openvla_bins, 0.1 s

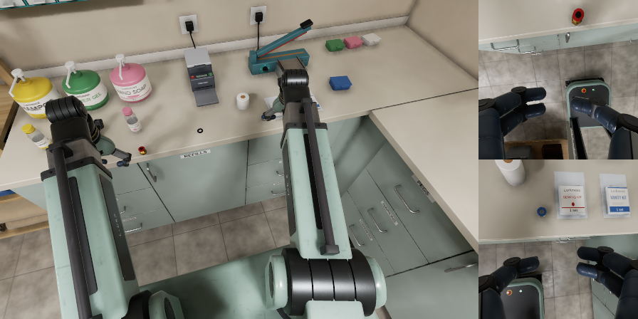R 155 -160 867, 4 19 98, 96 -28 2, 46, tips 0 -32 130, 12 31 130, -12 31 131. L -387 20 729, -5 50 86, 99 -5 9, 30, tips 0 24 129, 12 -23 130, -12 -23 131. Camera 746, 0 -56 -83

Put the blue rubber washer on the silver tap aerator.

128 128 128 128 128 128 93 128 128 128 128 128 128 128 128 128 128 128 128 128 128 128 61 128 128 128 128 128 128 128 128 128
